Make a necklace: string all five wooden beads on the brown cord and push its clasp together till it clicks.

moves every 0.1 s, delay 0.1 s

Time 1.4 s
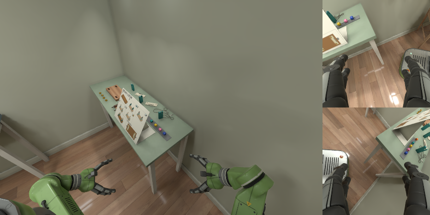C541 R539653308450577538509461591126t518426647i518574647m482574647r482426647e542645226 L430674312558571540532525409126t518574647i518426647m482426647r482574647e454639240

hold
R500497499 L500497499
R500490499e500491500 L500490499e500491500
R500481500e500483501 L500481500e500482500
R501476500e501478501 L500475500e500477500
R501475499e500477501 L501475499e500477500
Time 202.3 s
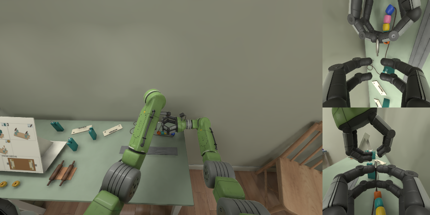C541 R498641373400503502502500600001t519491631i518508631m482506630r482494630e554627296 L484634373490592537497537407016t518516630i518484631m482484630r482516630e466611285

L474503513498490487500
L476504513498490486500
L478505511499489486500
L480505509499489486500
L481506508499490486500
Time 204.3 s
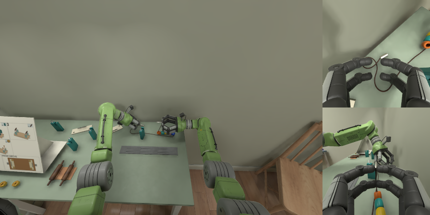C541 R499641373400503502502499600001t519491631i518508631m482506630r482494630e554626296 L455657390542582539568500427016t518516630i518484631m482484630r482516630e442618290

L501505499
L501511499
L501514499
L500512499
L500509498
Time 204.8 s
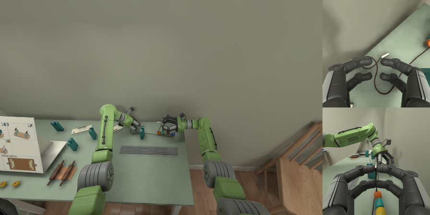C541 R499641373400503502502500600001t519491631i518508631m482506630r482494630e554626296 L455661390542582539568500427016t518516630i518484631m482484630r482516630e442619290

L500505498
L501502499
L501501499m500500501
Lr500500501
hold
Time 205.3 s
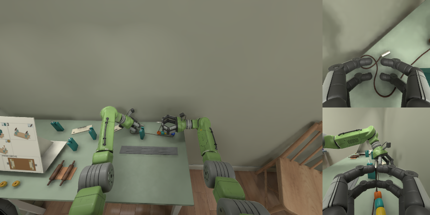C541 R499641373400503502502499600001t519491631i518508631m482506630r482494630e554626296 L455664390542582539568500427016t518516630i518484631m482484630r482516630e442620290

Lt500497501i500503500m500502501r500498501
Lt500495501i500505500m500504501r500496501
Lm500505500r500495500
Lt500496500i500505500m500505500r500495500
L500501499t500496499i500505500m500505500r500495500
Li500505500m500505501r500496501
Lt500496500i500505500m500504501r500496501
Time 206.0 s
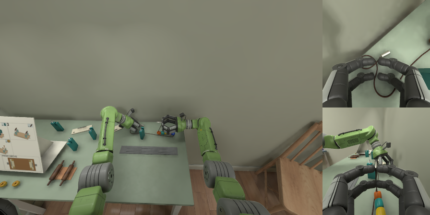C541 R499641373400503502502500600001t519491631i518508631m482506630r482494630e554626296 L455664390542582539568500427004t518510631i518490631m482490630r482510630e442620290

Lt500496500i500504500m500505500r500495500
Li500503500r500496500
Lt500499498i500504497m500504498r500496498
Lt500497498i500507496m500506497r500494497
Lt500494495i500512492m500511493r500489493
Lt500491494i500516490m500515490r500485490
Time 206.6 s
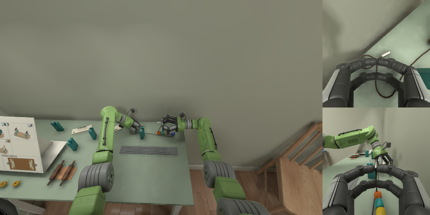C541 R499641373400503502502500600001t519491631i518508631m482506630r482494630e554626296 L455664391542582539568500427000t518506630i518495630m482494631r482506631e442620290

Lt500491494
L499496498
L497492496
L492491491
L486494485
L481497480
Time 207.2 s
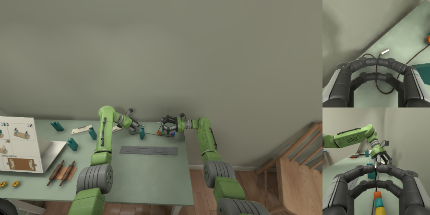C541 R499641373400503502502500600001t519491631i518508631m482506630r482494630e554626295 L453661388542582539568500427000t518506630i518495630m482494631r482506631e441620288

L478499478
L477500477
L478499477
L478499478
L478500478
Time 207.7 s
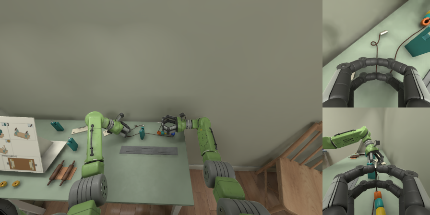C541 R499641373400503502502500600001t519491631i518508631m482506630r482494630e554626296 L441661377542582539568500427000t518506630i518495630m482494631r482506631e439622280

L478500477
L478500477
L479499479500499500500
L481500481
L483502482499499500500
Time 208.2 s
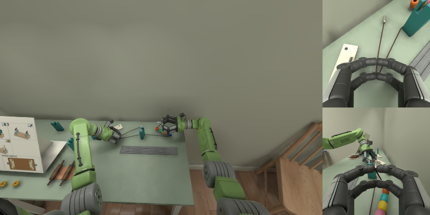C541 R499641373400503502502500600001t519491631i518508631m482506630r482494630e554626296 L430661365542582540569500427000t518506630i518495630m482494631r482506631e436623272

L484501484
L484501484500499500500
L485502484500498500500
Re500498501 L487501485e498505494
L490500488
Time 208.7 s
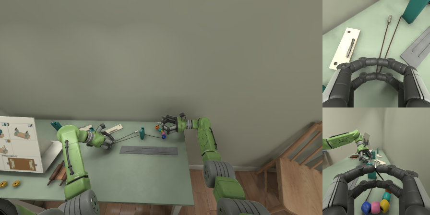C541 R499641373400503502502500600001t519491631i518508631m482506630r482494630e554626296 L422662358541582540570500429000t518506630i518495630m482494631r482506631e435624267

L494500493
R500499499
hold
hold
hold
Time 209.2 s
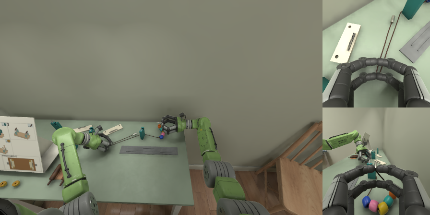C541 R499641373400503502502500600001t519491631i518508631m482506630r482494630e554626296 L419663355541582540571500429000t518506630i518495630m482494631r482506631e435625266

hold
hold
L501499500
hold
L501499499
hold
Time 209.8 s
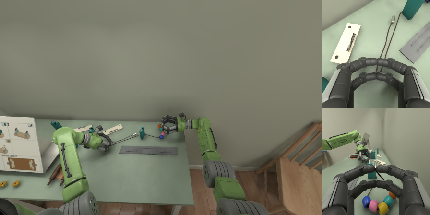C541 R499641373400503502502500600001t519491631i518508631m482506630r482494630e554626296 L419663355541582540571500429000t518506630i518495630m482494631r482506631e435625266

hold
L496500494i500514491m500514491r500486491
L492500489
L491500487i500513491
L492500488t500492495i500513492
L495500492t500496496i500507494m500508494r500492494
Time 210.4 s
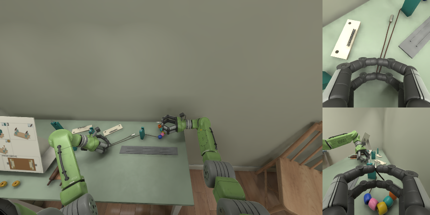C541 R499641373400503502502500600001t519491631i518508631m482506630r482494630e554626296 L417663352541582540571500429000t518506630i518495630m482494631r482506631e435625264

Lt500505499i500496498m500497498r500503498
Lt500511502i500488500m500489500r500510500
Lt500511502i500488501m500488500r500512500
Lt500507501
Lr500505501
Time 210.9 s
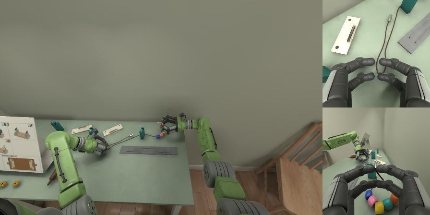C541 R499641373400503502502500600001t519491631i518508631m482506630r482494630e554626296 L415663350541582540571500429012t518515631i518487630m482487630r482513630e435625263

hold
Li500499500
hold
hold
hold
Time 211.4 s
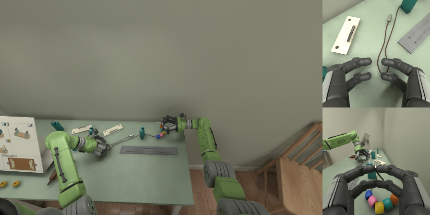C541 R499641373400503502502500600001t519491631i518508631m482506630r482494630e554626296 L415663350541582540571500429019t518517631i518483631m482482630r482518631e435625263

L501498499
L502491500
L504484502500500501500
L510483505497501504500
L516485508494502507500
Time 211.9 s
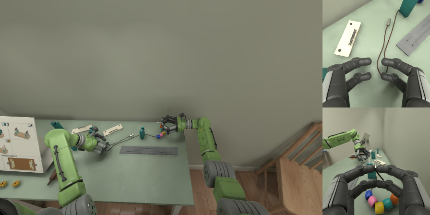C541 R499641373400503502502500600001t519491631i518508631m482506630r482494630e554626296 L416659351540583540570500429019t518517631i518483631m482482630r482518631e435624264

L522490511492504510500
L525494513490505512500
L525497513490505513500
L525499513490505514500
L525500513489505514500
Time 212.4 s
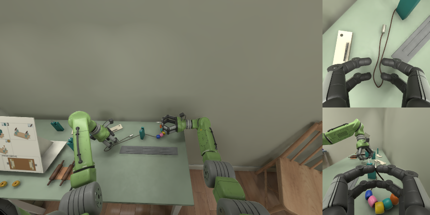C541 R498641373400503502502500600001t519491631i518508631m482506630r482494630e554626296 L427656357524594523565502424019t518517631i518483631m482482630r482518631e438619272

L525501513489505514500
L525501513490505513500
L525501513490505513500
L524501512490505512500
L521500510492504511500
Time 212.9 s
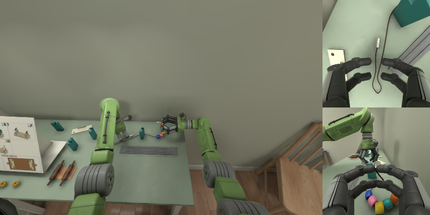C541 R498641373400503502502500600001t519491631i518508631m482506630r482494630e554626296 L440657363501600501557501418019t518517631i518483631m482482630r482518631e445612286

L516499507495503508500
L510499504497502505500
L505499501
hold
L500499499500500500500
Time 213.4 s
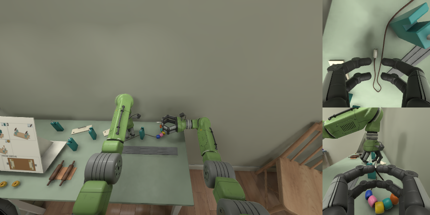C541 R498641373400503502502499600001t519491631i518508631m482506630r482494630e554626295 L446657366490599494553500415019t518517631i518483631m482482630r482518631e451607294

hold
hold
hold
hold
L499500499
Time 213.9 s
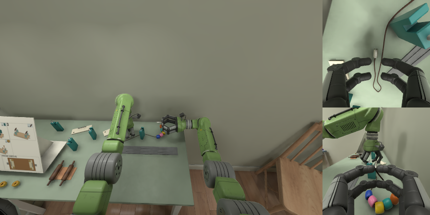C541 R498641373400503502502500600001t519491631i518508631m482506630r482494630e554626296 L446657366490599494553500415019t518517631i518483631m482482630r482518631e451607294

hold
hold
hold
L498507498500502500500t500499500i500501500m500501500r500498499
L496514498500503500500t500496498i500505498m500505498r500494497
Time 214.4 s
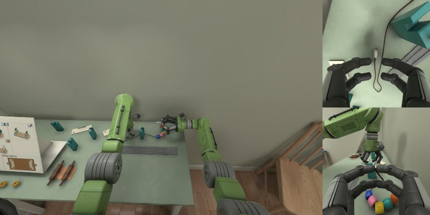C541 R498641373400503502502500600001t519491631i518508631m482506630r482494630e554626296 L445658367490599494553500415019t518517631i518483631m482482630r482518631e451607294

L497517498t500499500i500501500m500501500r500498499
L498514499500501500500t500496499i500505498m500505498r500495498
L499512499500501500500t500501501i500499501m500499501r500501501
Re500498502 L500508499e500509501
hold
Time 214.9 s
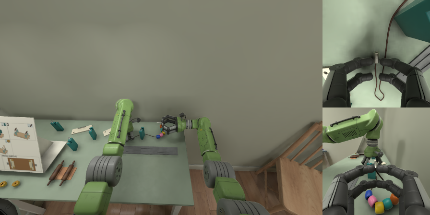C541 R498641373400503502502500600001t519491631i518508631m482506630r482494630e554626296 L444666366489599493550500414013t518514630i518486630m482485629r482514629e450612293

L500501499m500499501
hold
L500500499
Lt500498501i500503500m500503500r500498501
Lt500496501i500505500m500505500r500496501
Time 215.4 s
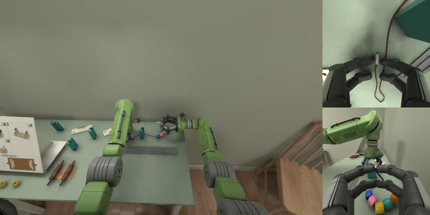C541 R498641373400503502502500600001t519491631i518508631m482506630r482494630e554626296 L444666367490599494550500414015t518515630i518485631m482484631r482515630e450613294

Lt500496501m500505500r500495500
Lt500496500i500505500m500505500r500495500
Lt500502500i500499500m500505500r500495500
Lm500505500r500495500
Li500499500m500505500r500495500
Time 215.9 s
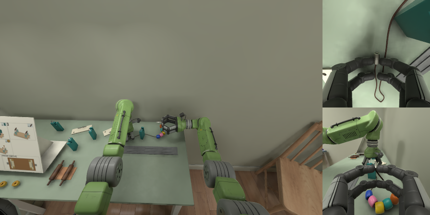C541 R498641373400503502502499600001t519491631i518508631m482506630r482494630e554626296 L444666367490599494550500414009t518513631i518488631m482491631r482509631e450613294

Lt500501500m500505500r500495500
Lm500505500r500495500
Lm500506499r500494499
Lt500499500i500501500m500503498r500497498
Lt500491496i500513493m500514490r500486490
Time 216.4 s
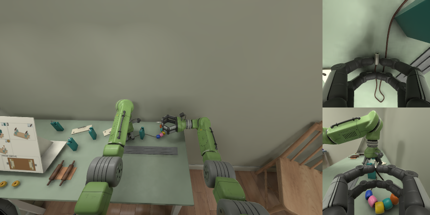C541 R498641373400503502502500600001t519491631i518508631m482506630r482494630e554626296 L444666366490599494550500414011t518514630i518487630m482494633r482506633e450613293

Lt500483490i500524484m500525479r500475479
Lt500479485i500529476m500531471r500469471
hold
Li500528478m500530473
Lt500481487
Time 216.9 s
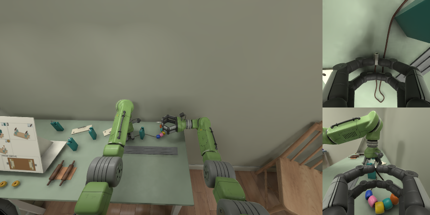C541 R498641373400503502502500600001t519491631i518508631m482506630r482494630e554626296 L444666366490599494550500414004t518510629i518490629m482495631r482505631e450613293

hold
hold
L500494499
L500489499
L501485502501501501500
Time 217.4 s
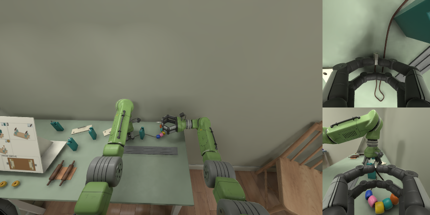C541 R498641373400503502502500600001t519491631i518508631m482506630r482494630e554626296 L444665366490599494550500414004t518509629i518489630m482495631r482505631e450613293

L502482505502503501500
L504474510504506501500
L507467513506509502500
L511465515507510503500
L516466515508511503500
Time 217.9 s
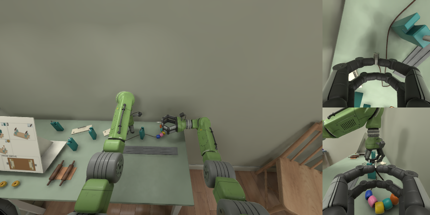C541 R498641373400503502502500600001t519491631i518508631m482506630r482494630e554626296 L446652372487599502541507409004t518509629i518489630m482495631r482505631e452608295

L522470513508512503500
L528473511508512503500
L532476508509512503500
L534480505509513503500
L534487498508513503500
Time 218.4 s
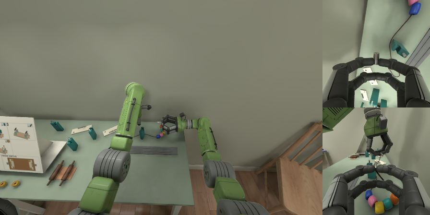C541 R498641373400503502502500600001t519491631i518508631m482506630r482494630e554626295 L460638379483597520520523405004t518509629i518489630m482495631r482505631e458605295

L534492491508512503500
L531497486508511503500
L528499484507509502500
L522501488504506501500
L516501494502504501500
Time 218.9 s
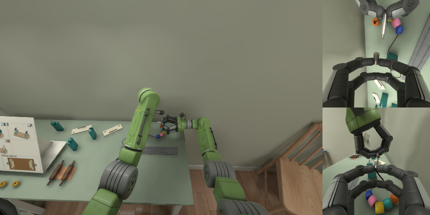C541 R498641373400503502502499600001t519491631i518508631m482506630r482494630e554626296 L477635374484592536499537407004t518509629i518489630m482495631r482505631e464612287

L509500498
L503500499
hold
hold
hold
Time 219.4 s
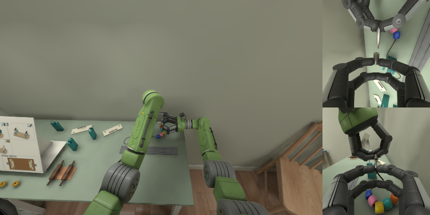C541 R498641373400503502502500600001t519491631i518508631m482506630r482494630e554626296 L480635374484591538497538407004t518509629i518489630m482495631r482505631e466613285

hold
hold
L500500499500500497500
L500502498500500495500
L500504498500500492500
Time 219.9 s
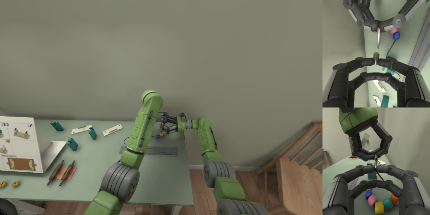C541 R498641373400503502502500600001t519491631i518508631m482506630r482494630e554626296 L480635374487592537498538407004t518509629i518489630m482495631r482505631e466613285

L500505498500500490500
L501505498500501490500
L501504498500501492500
L501502499500500494500
L501500499
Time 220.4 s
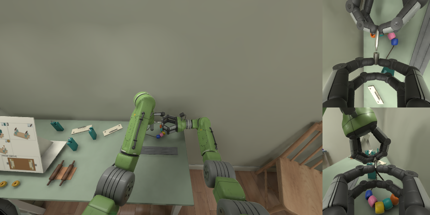C541 R498641373400503502502500600001t519491631i518508631m482506630r482494630e554626296 L481638373501593537503537407004t518509629i518489630m482495631r482505631e462615283

L501500499500500499500
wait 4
Li500529477r500469472
hold
hold
L500499499500501502500
